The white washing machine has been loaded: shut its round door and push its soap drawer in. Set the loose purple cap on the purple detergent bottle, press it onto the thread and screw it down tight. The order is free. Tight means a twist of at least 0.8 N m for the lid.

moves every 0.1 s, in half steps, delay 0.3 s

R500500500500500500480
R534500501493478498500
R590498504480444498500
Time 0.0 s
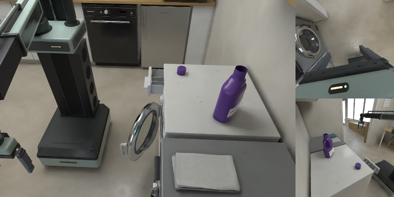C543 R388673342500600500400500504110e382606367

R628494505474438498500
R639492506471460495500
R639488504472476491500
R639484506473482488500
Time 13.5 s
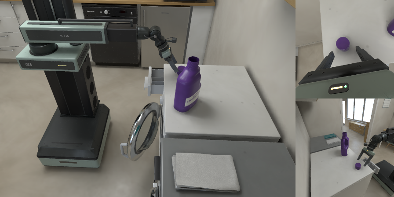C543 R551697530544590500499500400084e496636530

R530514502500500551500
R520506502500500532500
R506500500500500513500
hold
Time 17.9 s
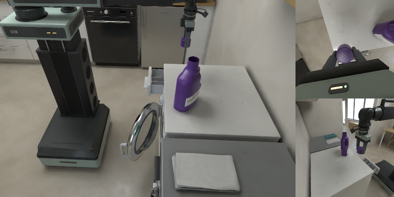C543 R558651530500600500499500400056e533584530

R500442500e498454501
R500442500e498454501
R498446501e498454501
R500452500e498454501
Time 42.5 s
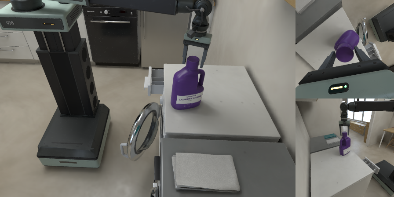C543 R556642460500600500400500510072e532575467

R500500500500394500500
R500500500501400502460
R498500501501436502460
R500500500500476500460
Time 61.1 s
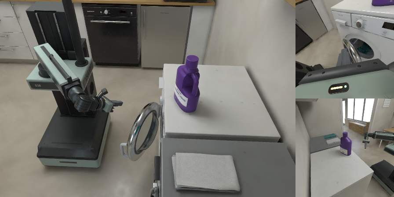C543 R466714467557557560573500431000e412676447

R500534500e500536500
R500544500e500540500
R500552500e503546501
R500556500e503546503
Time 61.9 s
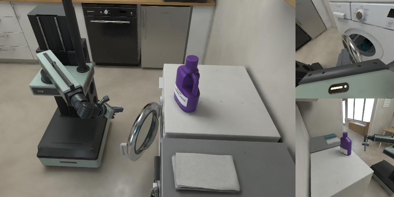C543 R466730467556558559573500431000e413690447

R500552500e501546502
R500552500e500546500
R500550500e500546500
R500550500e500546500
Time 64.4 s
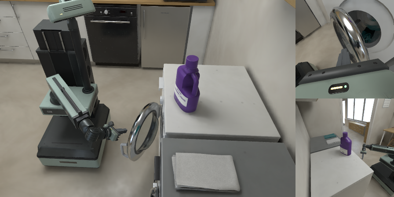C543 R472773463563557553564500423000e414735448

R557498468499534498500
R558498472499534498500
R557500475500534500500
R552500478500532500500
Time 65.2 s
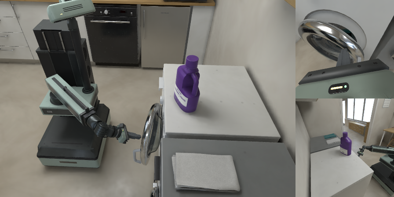C543 R496774451580557517521501402000e424735456

R533498491500512500500
R529498492500508500500
R527498493500506500500
R524500496
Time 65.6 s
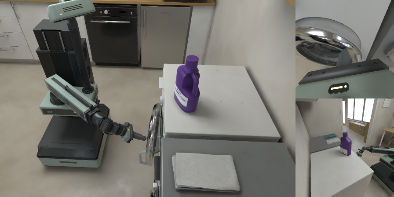C543 R504773448582557506507500400000e429735461

R521500495500502500500
R520498496500502500500
hold
hold
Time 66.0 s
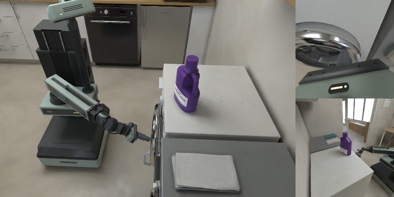C543 R509773447582557504504500400000e434735460

R500500500
hold
hold
R504498501
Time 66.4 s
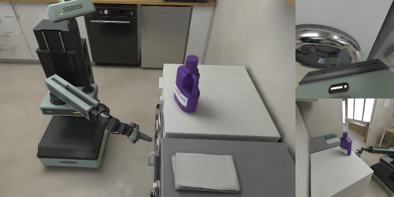C543 R510773447582557503504500400000e436735460

R510498499
R512500498
R512500498
R512498498
R512498498
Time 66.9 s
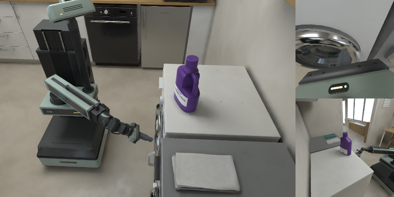C543 R512773447582557503504500400000e437735460

R512500498
R513500500
R500500500
hold
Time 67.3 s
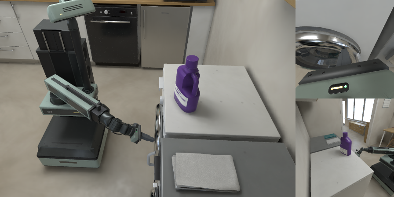C543 R514773446582557503504500400000e439735459

hold
hold
hold
hold
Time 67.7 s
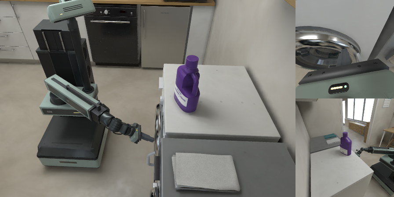C543 R514773447582557503504500400000e439735460

R469500502500492500500
R436500505500482500540
R418498506500476500540
R420500506500476500540
R419500504500476500540
R425500504500478500540
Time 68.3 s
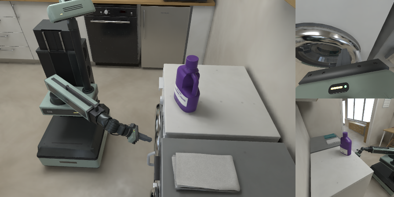C543 R503773447581557511514500401000e430735456

R453500503500486500532
R482502502
hold
hold
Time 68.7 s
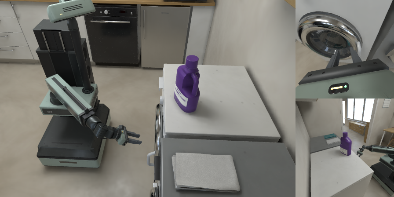C543 R489773448579557522527499404060e419735452

hold
hold
hold
hold
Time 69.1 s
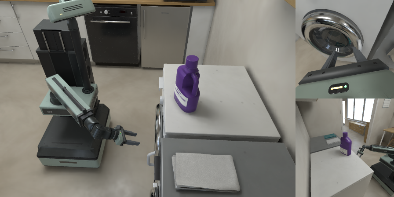C543 R488773448579557523528500404060e419735451

hold
hold
hold
hold
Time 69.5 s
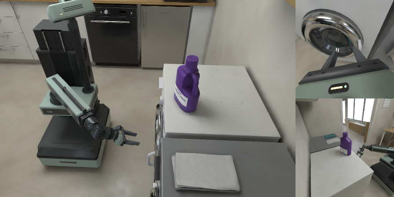C543 R488773448579557523528500404060e419735451

hold
hold
hold
hold
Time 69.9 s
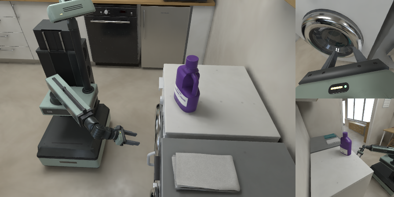C543 R488773448579557523528500404060e419735451

done
